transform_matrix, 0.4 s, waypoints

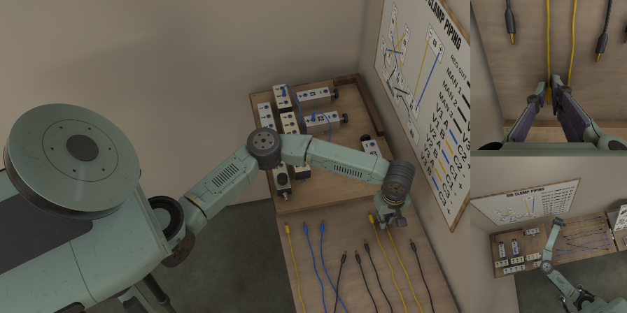R 826 -152 20, 2 5 -100, -95 31 0, 11. Base. Camera 244 -646 1326, 19 58 -80, 88 -45 -12
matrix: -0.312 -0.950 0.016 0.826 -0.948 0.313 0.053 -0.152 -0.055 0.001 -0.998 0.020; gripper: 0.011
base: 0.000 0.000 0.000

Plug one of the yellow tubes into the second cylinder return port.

matrix: 0.004 -1.000 -0.004 0.845 -0.985 -0.003 -0.171 -0.082 0.171 0.005 -0.985 0.128; gripper: 0.000
